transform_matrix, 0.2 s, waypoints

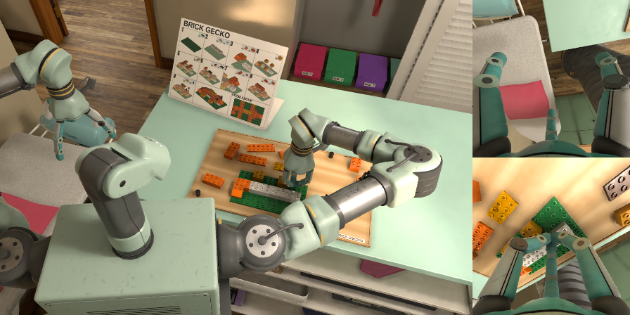R 382 -377 67, 0 0 -100, -100 5 0, 0, tips 0 -8 146, 7 2 146, -4 3 146. L 450 219 235, 0 0 -100, 0 -100 0, 142, tips 0 82 147, 71 -41 147, -71 -41 147. Base. Camera -279 -141 970, 65 -6 -76, -7 -100 2
right matrix: -0.052 -0.999 -0.002 0.382 -0.999 0.052 0.000 -0.377 0.000 0.002 -1.000 0.067; gripper: 0.000; thumb: 0.000 -0.008 0.146; index: 0.007 0.002 0.146; middle: -0.004 0.003 0.146
left matrix: 1.000 0.000 -0.002 0.450 0.000 -1.000 0.001 0.219 -0.002 -0.001 -1.000 0.235; gripper: 0.142; thumb: 0.000 0.082 0.147; index: 0.071 -0.041 0.147; middle: -0.071 -0.041 0.147
base: 0.000 0.000 0.000

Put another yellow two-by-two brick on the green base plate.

right matrix: 0.465 -0.885 -0.006 0.324 -0.885 -0.465 0.001 -0.423 -0.003 0.005 -1.000 0.065; gripper: 0.041; thumb: 0.000 -0.028 0.146; index: 0.029 0.015 0.147; middle: -0.028 0.017 0.147
left matrix: 1.000 0.000 -0.003 0.450 0.000 -1.000 0.001 0.218 -0.003 -0.001 -1.000 0.235
